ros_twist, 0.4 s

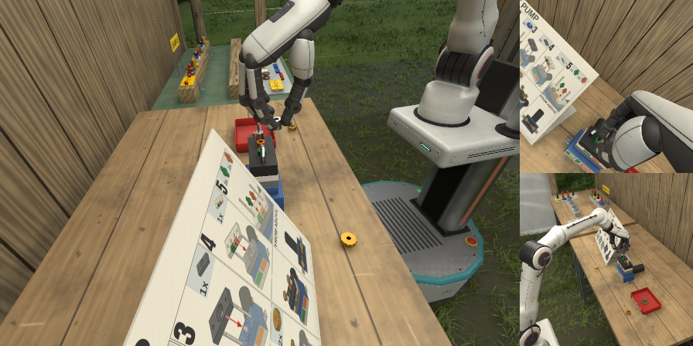R 715 270 216, -2 -1 -100, 100 -2 -2, 7, tips 22 53 176, 30 80 178, 5 81 178, -18 75 173, -39 78 155. Camera 825 693 439, -12 -77 -63, -98 20 -6

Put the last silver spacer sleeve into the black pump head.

twist: {linear: {x: 0.071, y: 0.036, z: -0.026}, angular: {x: 0.00, y: 0.00, z: 0.00}}
gripper: {position: 0.000}
thumb: {thumb_x: 0.000, thumb_y: 0.000, thumb_z: 0.000}
index: {index_x: 0.000, index_y: 0.000, index_z: 0.000}
middle: {middle_x: 0.001, middle_y: -0.003, middle_z: -0.001}
ring: {ring_x: 0.000, ring_y: 0.000, ring_z: 0.000}
little: {little_x: 0.000, little_y: 0.000, little_z: 0.000}
